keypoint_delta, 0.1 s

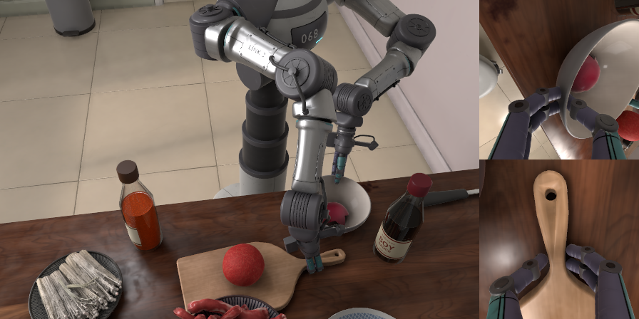R 134 766 433, 19 98 0, 25 -5 -97, 16, tips 0 -16 95, 8 12 96, -8 11 96. L 206 729 612, -12 86 -50, -19 -51 -84, 0, tips 0 8 95, 8 -2 95, -8 -1 95. Camera 783, 0 74 68, 100 1 0

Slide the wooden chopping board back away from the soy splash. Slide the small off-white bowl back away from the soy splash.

R482499490504500485496502514t500523489i500482491m500481490 L479500496500500499500500499t500479487i500513493m500512493
